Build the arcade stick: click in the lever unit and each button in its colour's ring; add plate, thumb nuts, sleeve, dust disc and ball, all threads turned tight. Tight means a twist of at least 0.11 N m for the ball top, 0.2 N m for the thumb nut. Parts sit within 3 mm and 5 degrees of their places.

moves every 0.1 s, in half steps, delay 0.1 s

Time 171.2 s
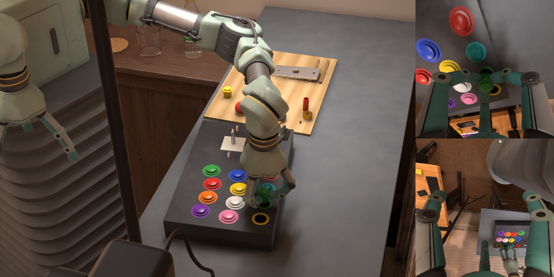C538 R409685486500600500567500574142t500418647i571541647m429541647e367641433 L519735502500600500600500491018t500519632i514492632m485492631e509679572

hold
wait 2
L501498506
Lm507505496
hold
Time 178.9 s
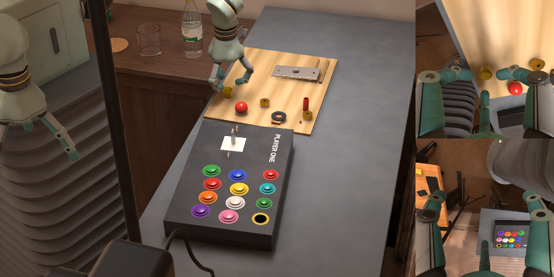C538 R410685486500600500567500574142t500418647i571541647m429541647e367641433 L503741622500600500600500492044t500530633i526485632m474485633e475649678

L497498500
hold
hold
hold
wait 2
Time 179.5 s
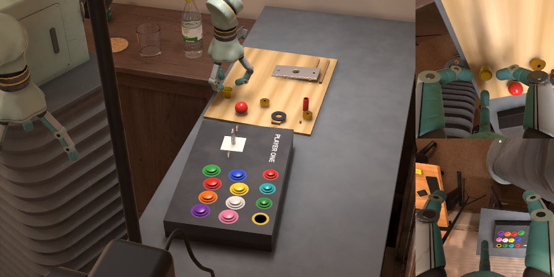C538 R410685486500600500567500574142t500418647i571541647m429541647e367641433 L503741622500600500600500492044t500530633i526485632m474485633e475649677

L495496496
hold
hold
hold
hold
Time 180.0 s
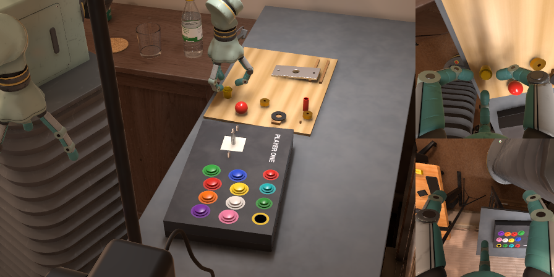C538 R410685486500600500567500574142t500418647i571541647m429541647e367641433 L502741621500600500600500492044t500530633i526485632m474485633e475649677

L496514499t500493500i496503500m505502500
L496528499
L496538499i496503500m505502500
L496536499t500496500i496502500m504503500
L498526499i496502500m504503500
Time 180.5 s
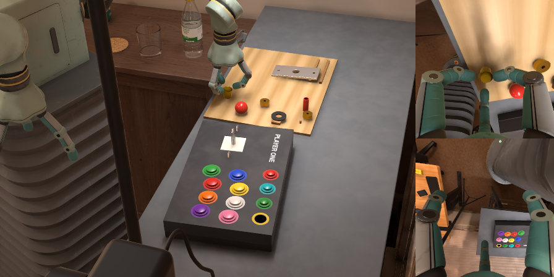C538 R410685486500600500567500574142t500418647i571541647m429541647e367641433 L502744621500600500600500492035t500524633i523487633m478487633e477650677

L498516499t500497500i496502500m504503500
Lt500497500i496502500m505503500
L497498500t500497500i496502500m505503500
L496482499t500496500i496502500m505503500
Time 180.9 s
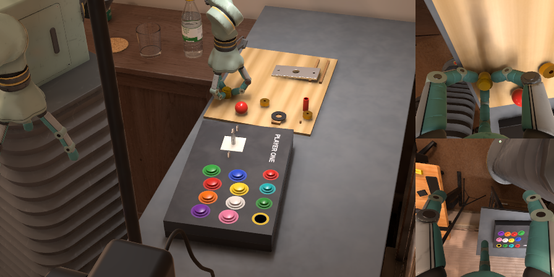C538 R410685486500600500567500574142t500418647i571541647m429541647e367641433 L502749621500600500600500492025t500521633i518490633m483490633e478652676

L496462495t500499498i498501498m502501498e490498507
L500430477t500497497i495503497m505503496
L503406457t500495495i492505494m508504493
L506398426
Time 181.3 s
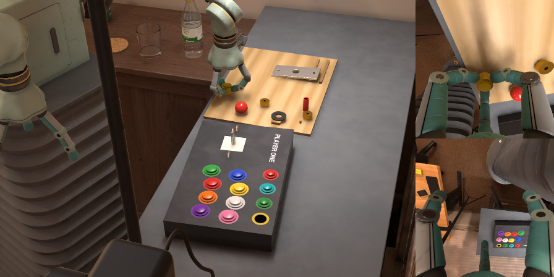C538 R410685486500600500567500574142t500418647i571541647m429541647e367641433 L502744620500600500600500492020t500519632i516491632m485492632e477651676

L507404402t500494497i492505495m508505495
L510422379i492504496m507505496
L514438367
L514452360
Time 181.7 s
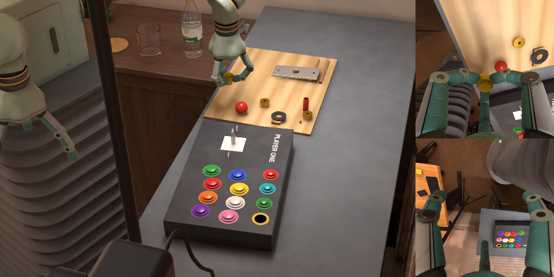C538 R410685486500600500567500574142t500418647i571541647m429541647e367641433 L504729607500600500600500492018t500518631i515492631m486492631e483655672

L514462357
L511470355
L511476355e589552351
L512482353e578534348
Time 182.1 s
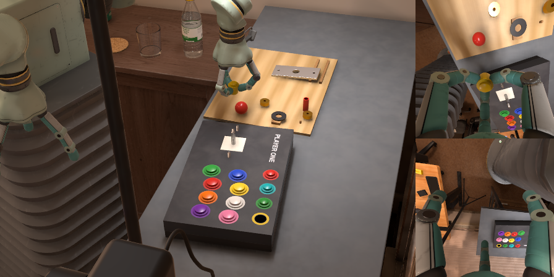C538 R410685486500600500567500574142t500418647i571541647m429541647e367641433 L507723584500600500600500492018t500518631i515491632m486492631e499667654

L512486353e566524344
L513488351e555518343
L512490353e542516346
L515492353
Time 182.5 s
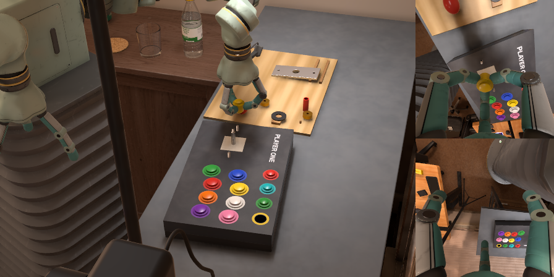C538 R410685486500600500567500574142t500418647i571541647m429541647e367641433 L509721561500600500600500492018t500518631i515491632m486492631e511672631

L514496354
L514498354
L512500353
L514502354t500495498i493505496
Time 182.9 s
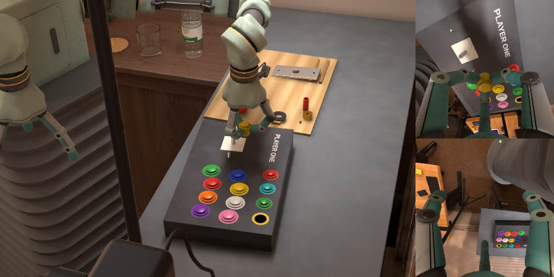C538 R410685486500600500567500574142t500418647i571541647m429541647e367641433 L512720537500600500600501492018t500518631i515491632m486492631e515673607

L514506354
L514514354
L514522357
L513536364
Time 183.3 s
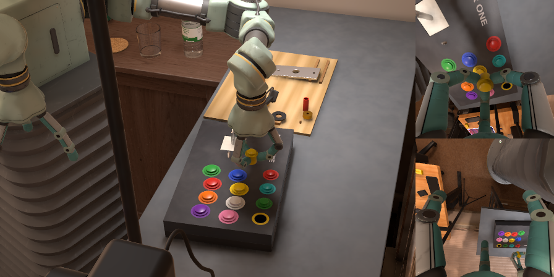C538 R410685486500600500567500574142t500418647i571541647m429541647e367641433 L514721514499600501600501492018t500518632i515492632m486492631e513672584

L511550377
L508556410
L504556445
L503546477
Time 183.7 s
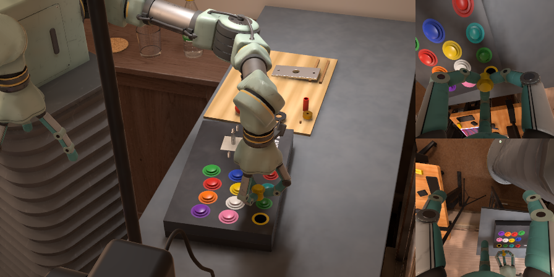C538 R409685486500600500567500574142t500418647i571541647m429541647e367641433 L516728493499600501600501492018t500518632i515492632m486492631e506674563

L499534494
Le495508494
hold
hold
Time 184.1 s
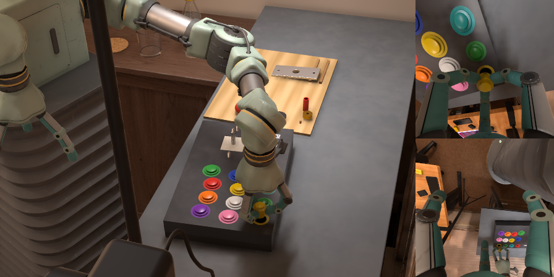C538 R409685486500600500567500574142t500418647i571541647m429541647e367641433 L517735490500600500600500492018t500518632i515492632m486492631e504677560

L499498502
hold
hold
L500502503t500497499i496503498m504503498
L500508503t500499500i499500500m501500500
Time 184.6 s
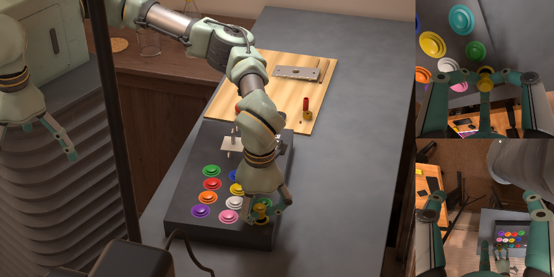C538 R409685486500600500567500574142t500418647i571541647m429541647e367641433 L517735490500600500600500492018t500518632i515492632m486492631e504677560

L500516503t500502500i501499500m499499500
L499520502t500503500i502499500m498499500
L499516502t500504499i503498499m497498499
Lm497498499
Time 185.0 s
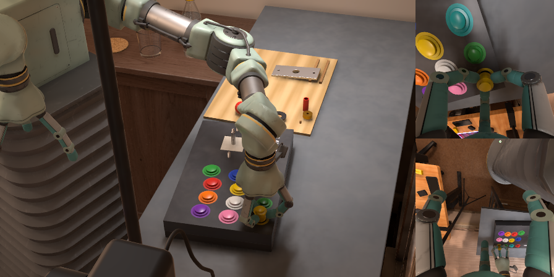C538 R409685486500600500567500574142t500418647i571541647m429541647e367641433 L517738490500600500600500492022t500520632i517491632m485491632e504678560

Li502499500
Lt500501500i502499500m497498500
Lt500500501i501499501m498499501
Lm498499501
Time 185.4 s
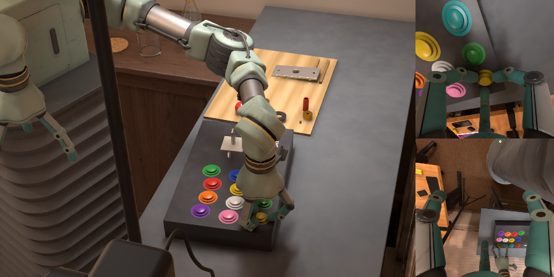C538 R409685486500600500567500574142t500418647i571541647m429541647e367641433 L517739490500600500600500492028t500523632i519489632m482490631e503679560

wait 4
L499498504
hold
hold
L501484506t500495500i496503500m504502501
L501474506
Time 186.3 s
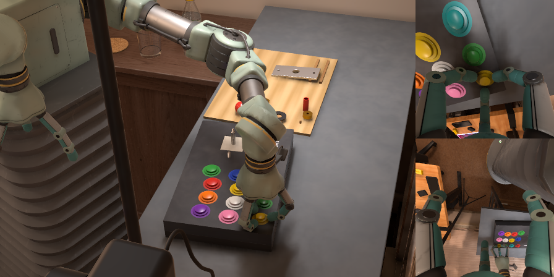C538 R409685486500600500567500574142t500418647i571541647m429541647e367641433 L517739490500600500600500492030t500523633i520488633m480489632e504679560

L501472506t500495500i496503500m504502500
Lt500496500i495502500m505503500
Lt500497500i495502500m505503500
Lt500496500i495502500
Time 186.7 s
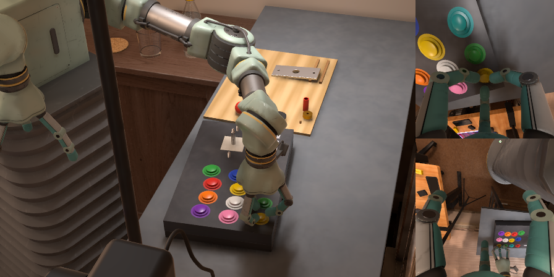C538 R409685486500600500567500574142t500418647i571541647m429541647e367641433 L517736490500600500600500492019t500517633i516491633m485491633e504677560

Lt500496500i495503500m505503500
Lt500496500i495503500m505503500
L499500502t500496500i495503500m505503500
L499504502t500495500i495503500m505503500
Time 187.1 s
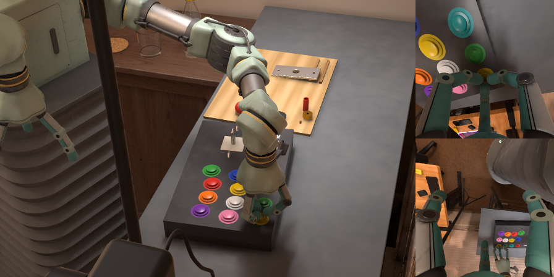C538 R409685486500600500567500574142t500418647i571541647m429541647e367641433 L517736490500600500600500492007t500513633i510494633m490494633e504677560

L498512503t500495500i495503500m505503500
L498518503t500495500m504502499
L498528503t500499499i497502498m503501498
L499538504t500497498i495502497m505502497
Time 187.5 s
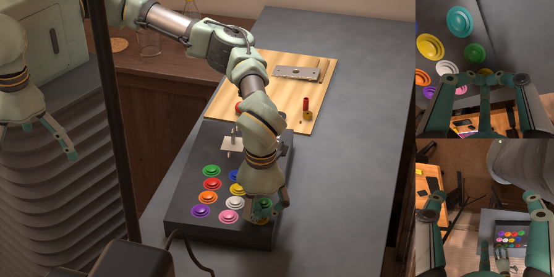C538 R409685486500600500567500574142t500418647i571541647m429541647e367641433 L517737490500600500600500492000t500508634i507497634m493497634e504678560

L499540504t500489492i484509487m516509487
L499538504t500481485i475514476m525514476
Lt500477481i472516468m528516468
hold
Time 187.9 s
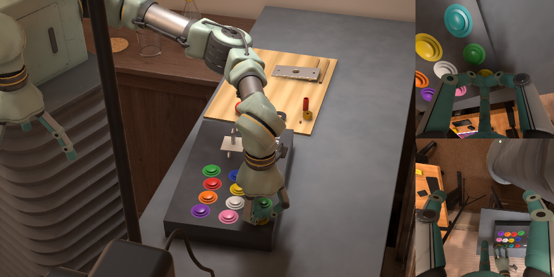C538 R409685486500600500567500574142t500418647i571541647m429541647e367641433 L517738490501600499600499492000t500507631i506497631m495497631e504679560

Li472515470m527515470
hold
L499520504t500483486i476514475m524514475
L499498504t500498495i492504490m508504490
L498482506t500517502i513492500m486492500
L500468507t500524503i522487502m478487502
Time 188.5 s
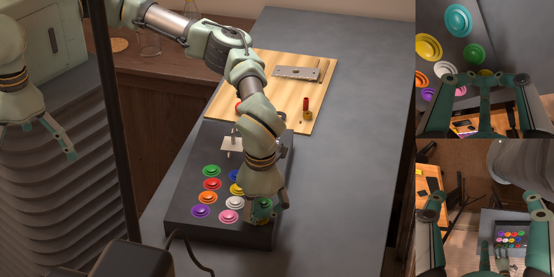C538 R409685486500600500567500574142t500418647i571541647m429541647e367641433 L517738490500600500600500492000t500507630i506498630m494497630e504678560

L501450516t500522504
L501438528
L504436544
L508436552
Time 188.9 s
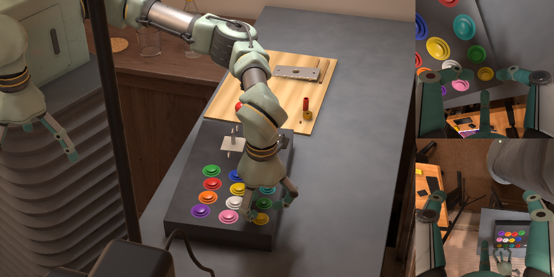C538 R409685486500600500567500574142t500418647i571541647m429541647e367641433 L518731492500600500600500492045t500531633i526485632m474485633e506675562

L512442557
L514446561
L511462554
L507486543
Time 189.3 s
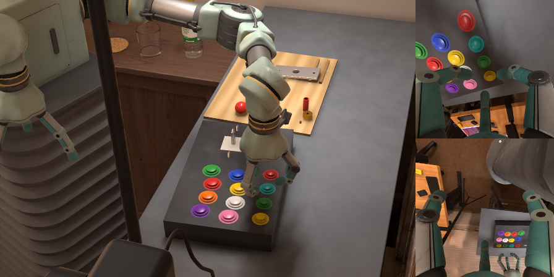C538 R409685486500600500567500574142t500418647i571541647m429541647e367641433 L520722501500600500600500492047t500531633i528485632m473485633e510670570

L503506525
L500514513
L499510504
L499504502
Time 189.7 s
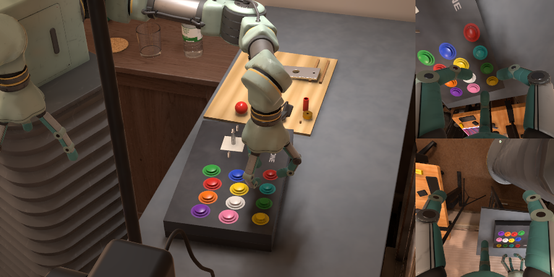C538 R409685486500600500567500574142t500418647i571541647m429541647e367641433 L521723505500600500600500492047t500531633i528484632m473485633e512669575

hold
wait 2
Lt500502502i502499502m498499502
Lt500512510i511493510m489493510
Lt500530515i527484515m473484515
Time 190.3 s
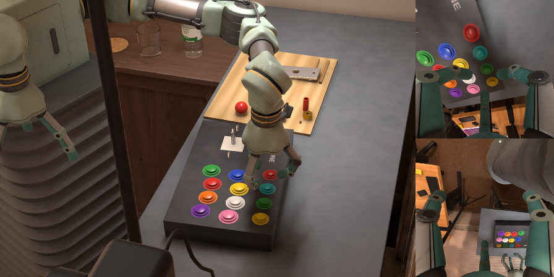C538 R409685486500600500567500574142t500418647i571541647m429541647e367641433 L521723505500600500600500492049t500532634i529484634m472484634e512670575

Lt500543511i535479512m465479512
Li531482504m468482504
Lt500523499i520489499m480489499
hold
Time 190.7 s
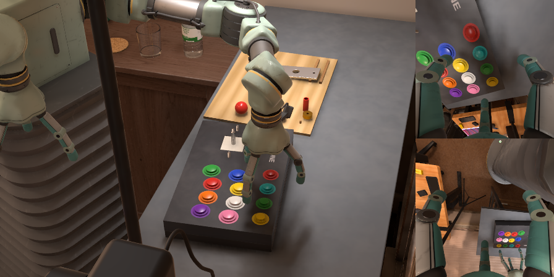C538 R409685486500600500567500574142t500418647i571541647m429541647e367641433 L521723505500600500600500492135t500575648i565462648m435462648e512670575

Lm497498499
hold
L500494507t500488500i492504500m507504500
L501486518500502500500i489506500m510506500
L510484546t500489499i490506500m510506500
